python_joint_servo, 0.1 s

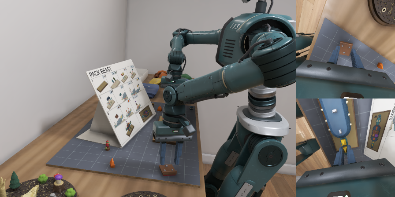R joints 85 33 -106 123 -104 77 2, 327 -87 104, 0 0 -100, 100 2 0, 11. L joints 78 84 -111 125 -111 65 156, 300 357 54, 0 0 -100, 94 34 0, 35. Torso joints 459. Base. Camera 281 1112 461, 12 -95 -28, -99 -15 7
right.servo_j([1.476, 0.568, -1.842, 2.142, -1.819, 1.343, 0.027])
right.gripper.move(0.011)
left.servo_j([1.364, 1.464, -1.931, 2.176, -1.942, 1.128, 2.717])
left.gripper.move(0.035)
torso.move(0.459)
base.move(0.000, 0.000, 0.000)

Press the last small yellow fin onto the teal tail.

right.servo_j([1.463, 0.565, -1.851, 2.131, -1.834, 1.334, 0.024])
right.gripper.move(0.000)
left.servo_j([1.364, 1.462, -1.930, 2.174, -1.940, 1.129, 2.716])
